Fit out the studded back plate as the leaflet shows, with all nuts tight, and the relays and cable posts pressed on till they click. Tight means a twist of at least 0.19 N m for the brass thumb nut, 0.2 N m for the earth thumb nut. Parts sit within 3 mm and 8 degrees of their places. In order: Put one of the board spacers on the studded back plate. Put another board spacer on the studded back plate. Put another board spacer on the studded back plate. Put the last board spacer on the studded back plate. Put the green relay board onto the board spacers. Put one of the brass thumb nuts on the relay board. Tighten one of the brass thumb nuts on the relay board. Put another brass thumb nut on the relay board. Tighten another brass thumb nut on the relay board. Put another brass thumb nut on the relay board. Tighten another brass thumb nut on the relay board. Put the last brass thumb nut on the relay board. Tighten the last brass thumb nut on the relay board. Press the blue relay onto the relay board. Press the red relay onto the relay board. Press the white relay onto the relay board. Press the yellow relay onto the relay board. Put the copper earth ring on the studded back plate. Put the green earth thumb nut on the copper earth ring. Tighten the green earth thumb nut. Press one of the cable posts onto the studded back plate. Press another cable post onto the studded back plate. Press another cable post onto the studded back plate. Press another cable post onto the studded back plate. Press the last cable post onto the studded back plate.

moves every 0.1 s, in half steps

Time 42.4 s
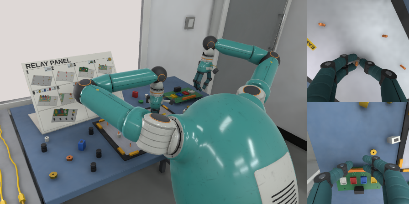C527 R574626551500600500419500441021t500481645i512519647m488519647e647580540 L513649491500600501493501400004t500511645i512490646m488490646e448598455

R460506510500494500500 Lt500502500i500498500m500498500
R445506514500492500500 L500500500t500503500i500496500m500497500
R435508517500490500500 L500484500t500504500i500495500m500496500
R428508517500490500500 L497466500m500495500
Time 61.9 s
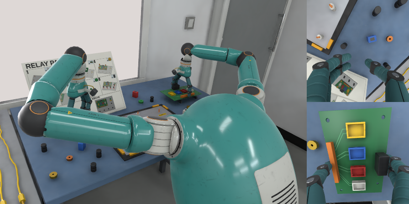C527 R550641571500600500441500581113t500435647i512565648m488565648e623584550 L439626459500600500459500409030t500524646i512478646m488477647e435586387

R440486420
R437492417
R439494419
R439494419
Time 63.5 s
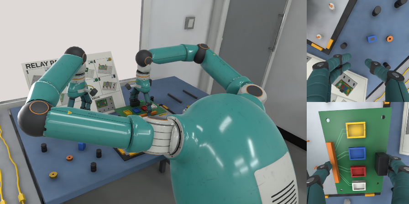C527 R495636499500600501441500581113t500435647i512565648m488565648e561577535 L438626459500600500459500409030t500524646i512478646m488477647e435586387

R448504431e441498449
R466514455e462502466
R484522479e479512486
R495514494e492508496
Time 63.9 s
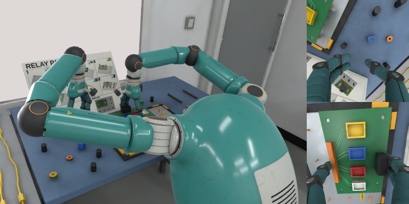C527 R488639488500600501441499581113t500435647i512565648m488565648e552578527 L438626459500600500459500409030t500524646i512478646m488477647e435586387

Re501502502
R500498500
hold
hold
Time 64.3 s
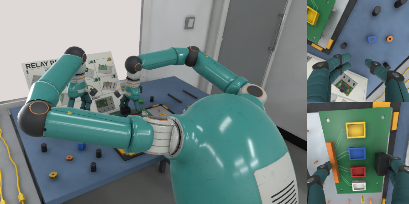C527 R487640488500600500441499581113t500435647i512565648m488565648e552578527 L439626459500600500459500409030t500524646i512478646m488477647e435586387

R501502502t500526502i500478503m500480502
R502506503
R502510503
R500510503
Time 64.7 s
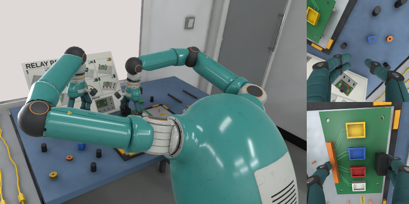C527 R488642488500600500441499581113t500435647i512565648m488565647e552579528 L439626459500600500459500409030t500524646i512478646m488477647e435586387

R498510501
R500510500
R502510499
R500510500
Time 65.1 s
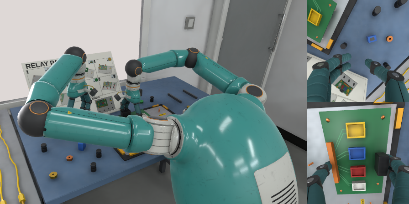C527 R488644488500600500441499581113t500435647i512565648m488565647e552580528 L439626459500600500459500409030t500524646i512478646m488477647e435586387

R500510500
R500508500
R500504500
hold
hold
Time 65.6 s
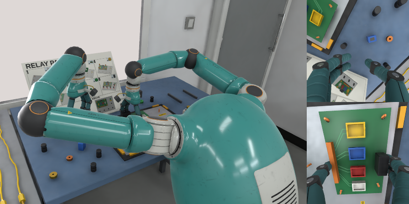C527 R488645488500600500441500581113t500435647i512565648m488565647e552581529 L439626459500600500459500409030t500524646i512478646m488477647e435586387

R500502500t500513502i500489502m500490502 L514502505
Rt500499500i500500501m500500501 L527504512
Rt500499500i500502500m500502500 L543506520
R500500500t500498500i500503500m500503500 L556508525
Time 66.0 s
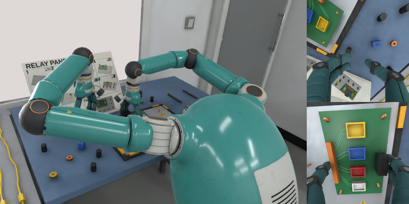C527 R488645488500600500441500581117t500432646i512567648m488567647e552581529 L444627462500600500459500409030t500524646i512478646m488477647e434587390

R500484500t500497500i500503500m500503500 L567508529
R503468500t500501499i500498499m500498499 L572508533
R510458507t500501499i500490499m500490499 L575510533e495502559
R524460519t500501499 L577510532e496504561
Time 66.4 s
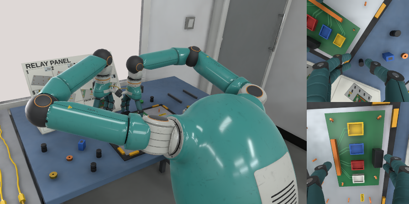C527 R489639490500600500441499581112t500432645i512562647m488562647e553579529 L462630469499600500459499409030t500524646i512478646m488477647e432589402

R549468535t500506501i500499501m500498501e550476533 L578510534e497508572
R571480551t500519502i500492502m500492502e572480549 L577510535
R584486562t500506500i500493500m500492500 L578510537
R585490563t500508499m500491499 L577510535
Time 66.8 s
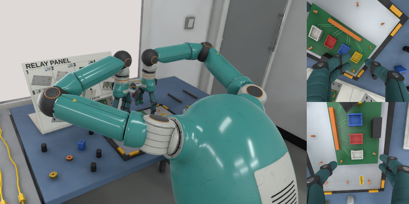C527 R505634501499600501441499581093t500443647i512554648m488553648e568575538 L479632477499600500459499409030t500524646i512478646m488477647e433591419

R585492563t500504499i500493499m500492499 L577508535
R584494562t500507499i500491499m500490499 L577510532
R584492562t500507500i500490500m500489500e598498531 L577510532
R585492563t500508500i500489500m500488500e602496523 L577510535
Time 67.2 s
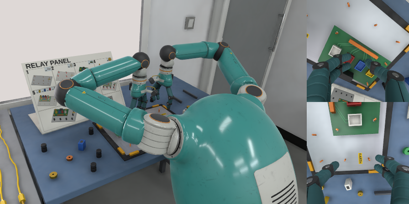C527 R521632513499600501441499581079t500449646i512546647m488544647e589575547 L494634483499600500459499409030t500524646i512478646m488477647e438592437

R585492563t500508500i500488500m500488500 L577510535
R584492562t500508500i500488500m500488500 L577510535
R584490562t500507500i500488500m500488500 L577510535
R584492562t500509500i500488500m500489500 L577510535e552492566
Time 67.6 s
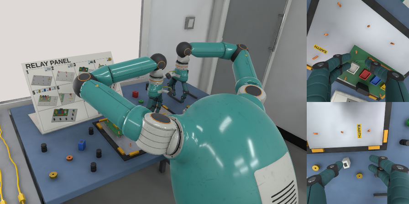C527 R540630527499600500441499581056t500458646i512533647m488531647e613577550 L511636491499600500459499409030t500524646i512478646m488477647e449592455

R584492562t500512500i500494500m500495500 L575510533
R584492562t500512500i500494500m500495500 L577508532
R584490565t500512500i500496500e592502473 L578508534
R583492563t500509498i500490498m500491498 L575510533
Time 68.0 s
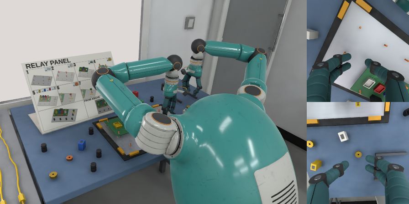C527 R562628543499600500441499581033t500473646i512524647m488523647e634578545 L531638499499600499459499409030t500524646i512478646m488477647e462591468

R580492560t500503500i500498500m500499500 L568508531
R573494553t500501500 L558508527
R554494542t500500501 L544506519
R536496528 L530504513
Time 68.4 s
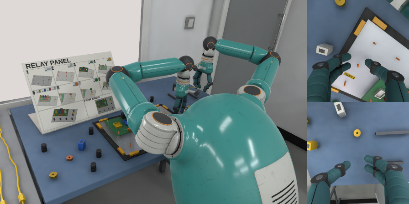C527 R576627554500600500441499581030t500475646i512522647m488522647e648580539 L542640505499600500459499409030t500524646i512478646m488477647e474591476

R518498514i500501500 L513502508
hold
R500500500
hold
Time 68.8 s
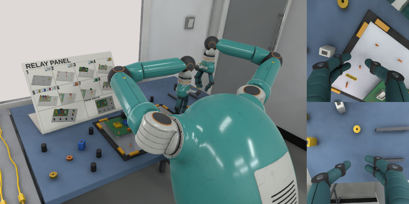C527 R577627555500600501441500581030t500476646i512523647m488522647e650580538 L543640505500600500459500409030t500524646i512478646m488477647e475591477

R500500500
B496496500
B490488500
B484480500
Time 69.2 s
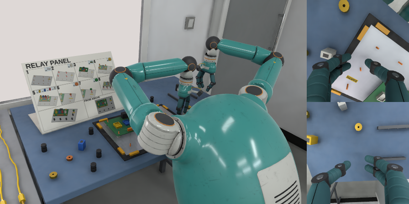C527 R579627554501600501441500581030t500476646i512523647m488522647e653580538 L545640505500600500459500409030t500524646i512478646m488477647e478591476

B479475500
B476471500
B475469500
B477471500
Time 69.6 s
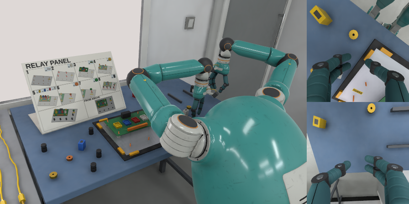C527 R596627553500600501441500581030t500476646i512523647m488522647e669580537 L562640504500600500459500409030t500524646i512478646m488477647e494591475

B480475500
L497500500 B484481500
B490488500
hold
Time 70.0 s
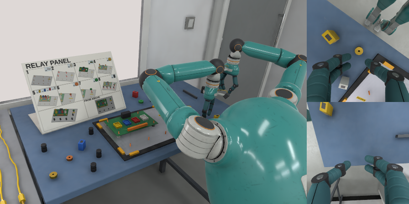C527 R608627553500600501441499581030t500476646i512523647m488522647e680580536 L574640503499600500459500409030t500524646i512478646m488477647e506591475

hold
hold
hold
hold
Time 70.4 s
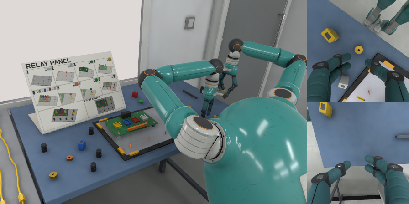C527 R607627553500600501441500581030t500476646i512523647m488522647e680580536 L573640503500600500459500409030t500524646i512478646m488477647e505591475

hold
hold
L500502500
L506512495
L510526490
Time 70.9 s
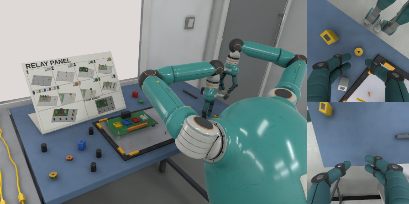C527 R607627553500600501441500581030t500476646i512523647m488522647e680580536 L574641503500600500459500409030t500524646i512478646m488477647e506592475

L512538489
L510544490
L505540494
L502530499
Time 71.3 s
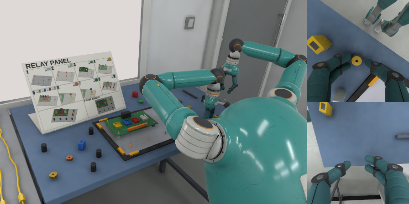C527 R607627553500600501441500581030t500476646i512523647m488522647e680580536 L576650501500600500458500409030t500524646i512478646m488477647e506597476

L500516500
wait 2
Lt500495500i500503500m500504500
Lt500489500i500511500m500512500
Lt500493498i500504499m500505499
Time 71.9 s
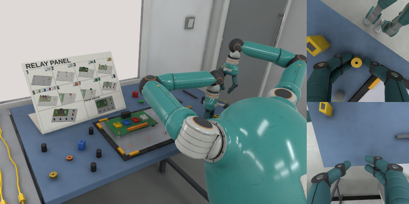C527 R607627553500600501441500581030t500476646i512523647m488522647e680580536 L576652501500600500458500409027t500522646i512479646m488479647e506598476

Lt500485494i500511496m500511496
L501500502502500499500t500478489i500516493m500516493
L500500500t500478489i500518493m500518493
Lt500480490
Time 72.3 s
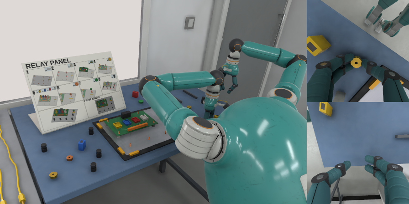C527 R607627553500600501441500581030t500476646i512523647m488522647e680580536 L576652501500600500458500409013t500514644i512484645m488485645e506598476

hold
hold
hold
R489502498500486500500 L500482500
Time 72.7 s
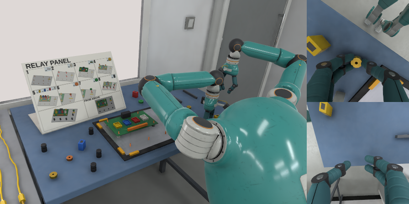C527 R607627553500600501440500580030t500476646i512523647m488522647e680580536 L576651501500600500458500409013t500515644i512484645m488485646e506598476

R475504496500470500500 L494464499498496501500
R461508495500454500500 L475450496497478500500
R448510491500442500500 L451446492499456498500
R437512490502436499500 L426456485500428500500
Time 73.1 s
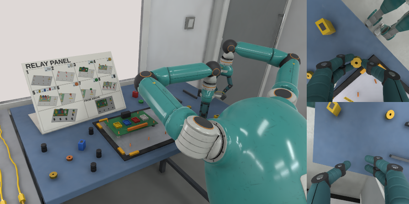C527 R599628551500600500418500557030t500476646i512523647m488522647e673580540 L571642500501600500475500403013t500514644i512484645m488485646e501593473

R430514487502434499500 L408474481500406500500e428472444
R426514488500436500500e430502527 L401484482500398500500
R426514488500436500500 L400488480500396500500
R426514488501436502500 L402492479498396501500
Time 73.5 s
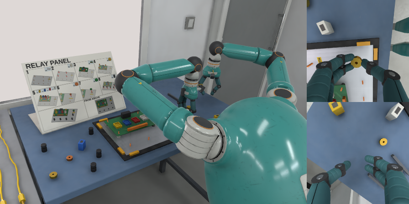C527 R581632549501600500400501505030t500476646i512523647m488523647e658581547 L547637495500600500556500417013t500514644i512484645m488485646e485588459

R426516488500434500500 L400494480498396501500
R426516488500434500500 L401492482500398500500
R429518489501436502500e432508509 L401492482500396500500
R439518489501436502500 L407496483500396500500
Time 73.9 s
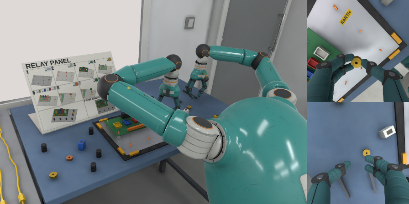C527 R567635546500600500408500462030t500476646i512523647m488523647e642584550 L527636492500600500596500472013t500514644i512484645m488485646e473586441

R451518492500438500500 L418502484500402500500
R471522494500448500500 L444514489500418500500
R487520500501464502500 L474522495498440501500e493498480
R497512500501480502500 L492516499498470501500
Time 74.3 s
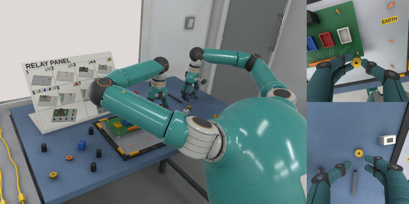C527 R560640545500600500430500429030t500476646i512523647m488523647e635587551 L514639489500600499593500536013t500514644i512484645m488485646e468586431

hold
hold
hold
hold
L501500504
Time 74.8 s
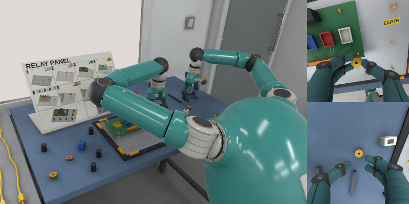C527 R560640545500600501431500428030t500476646i512523647m488523647e635588551 L514639489500600499593500537013t500514644i512484645m488485646e468586431

L502500509
L500500510
L499502508
L499506506
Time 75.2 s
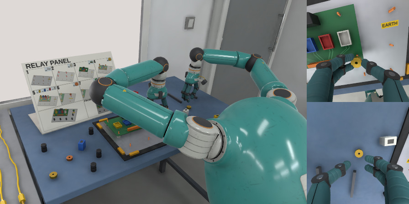C527 R560640545500600501431500428030t500476646i512523647m488523647e635587551 L514639491500600499593500537013t500514644i512484645m488485646e468586433

L500508503
L501508502
L500510500
L500510500t500481491i500517493m500517493
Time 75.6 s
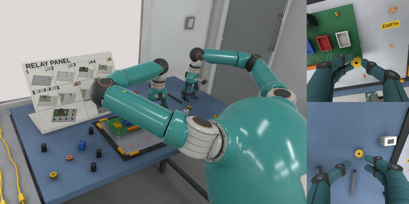C527 R560640545500600501431500428030t500476646i512523647m488523647e635587551 L514641492500600499593500537013t500514644i512484645m488485646e468587433

L500510500
L500510500
L500510500
L500508500
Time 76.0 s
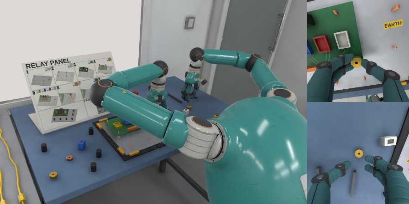C527 R560640545500600501431500428030t500476646i512523647m488523647e635587551 L514643492500600499593500537013t500515644i512484645m488485646e468588433

L500508500
hold
L500502500
hold
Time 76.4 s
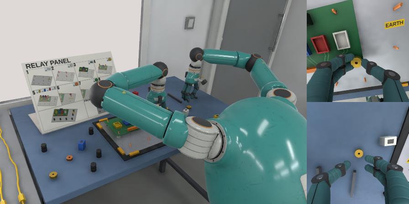C527 R560640545500600501431500428030t500476646i512523647m488523647e635587551 L514645492500600499593500537013t500515644i512484645m488485646e468589433

hold
L500498500500546500500
L500498500500592500500
L500498500500606500500e499504498
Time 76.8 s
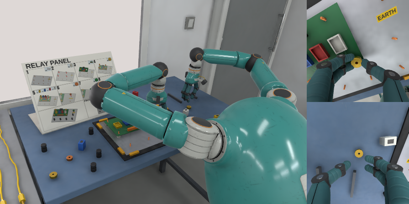C527 R560640545500600501431500428030t500476646i512523647m488523647e635587551 L514645491500600499599500514013t500515644i512485645m488485646e468590433

L500498500502608499500
L500498500502610499500
L499498498500610500500
L500498500500610500500
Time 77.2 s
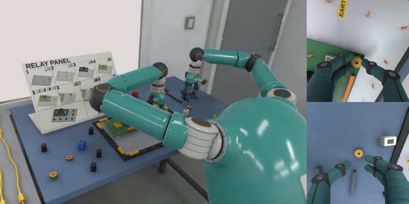C527 R560640545500600501431500428030t500476646i512523647m488523647e635588551 L514645491500600500570500429013t500515644i512485645m488486646e467592433

L500498500500610500500e499502498
L500498500500610500500
L498498501500608500500
L498498501500608500500
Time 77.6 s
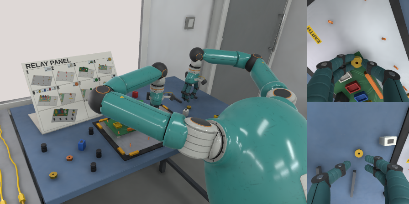C527 R560640545500600501431500428030t500476646i512523647m488523647e635587551 L513645491500600500494500400013t500515644i512485645m488486646e467594433

L498498501500610500500
L500498503498610501500e501504504
L500498503498608501500
L501498502500610500500
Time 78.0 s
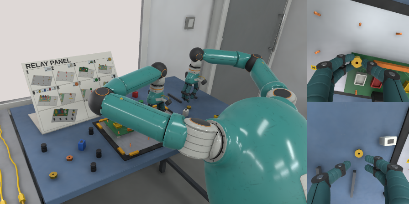C527 R560640545500600501431500428030t500476646i512523647m488523647e635587551 L513645491500600499423500437013t500515644i512485645m488486646e467595433

L501498502500610500500
L501498502500610500500e502506506
L501498502500610500500
L501498502500610500500
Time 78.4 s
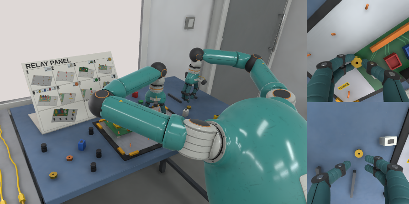C527 R560640545500600501431500428030t500476646i512523647m488523647e635588551 L513645492501600500401501515013t500515644i512485645m488486646e467598434

L501498502500610503500e502504506
L501498502501608502500
L501498502500608500500
L501498502500610500500e501502502
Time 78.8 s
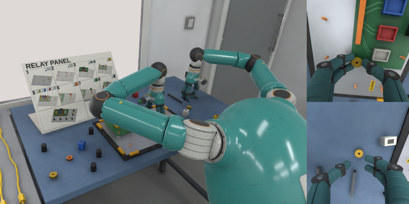C527 R560640545500600501431500428030t500476646i512523647m488523647e635588551 L513645492501600500444501583013t500515644i512485645m488486646e467600435

L503498500500610500500
R500502500 L503498500501608502500
L503498500500602500500t500485493i500513495m500512495
L501498502500564500500t500495498i500504498m500504498
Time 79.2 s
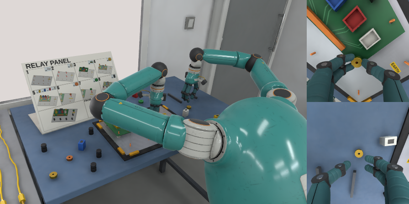C527 R560640545500600501431500428030t500476646i512523647m488523647e635588551 L514645492500600499522501598013t500515644i512485645m488486646e468601435

L500496500500522500500t500501500i500499500m500499500
L500494500t500502500i500498500m500498500
L500494500500492500500t500503500i500497500m500497500
L498494501500454500500
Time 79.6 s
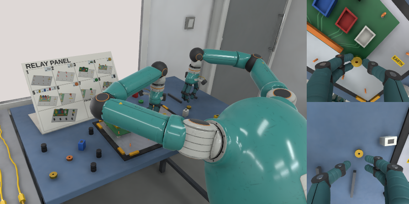C527 R560640545500600501431500428030t500476646i512523647m488523647e635588551 L514644492500600499531501595018t500518645i512482646m488483646e468601436

L498496501500412500500e499484496
L497498500500394500500
L499500498500392500500
L499500498500390500500i500501500m500501500
